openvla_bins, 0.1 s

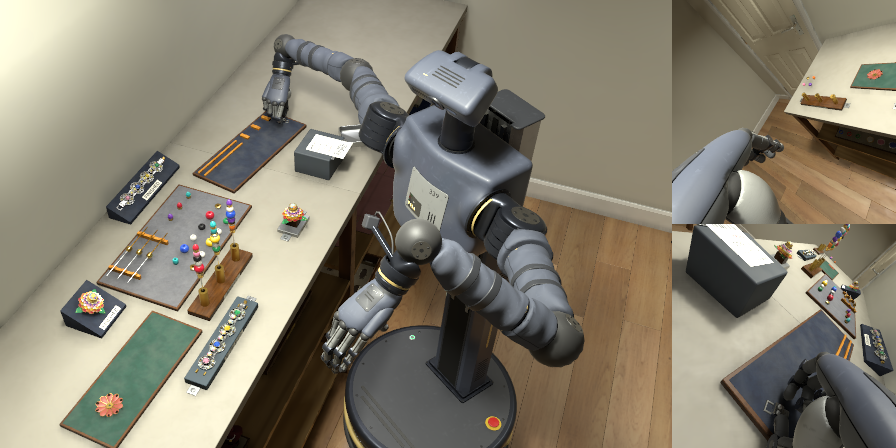R -166 -323 2362, -1 74 67, -25 64 -72, 9, tips 17 30 106, 18 64 108, 6 44 74, -10 40 66, -21 39 59. L 34 200 1303, -1 72 69, 83 -39 41, 96, tips 15 12 123, 21 -106 124, 4 -106 125, -13 -107 122, -28 -104 102. Base. Camera 1420, 1 -72 -69

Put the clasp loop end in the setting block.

128 130 130 128 128 128 24 128 128 128 128 128 128 128 128 128 128 128 128 128 128 128 128 128 128 128 128 128 255 128 128 128 128 128 128 128 128 128 128 128 128 128 128 128 128 128 128
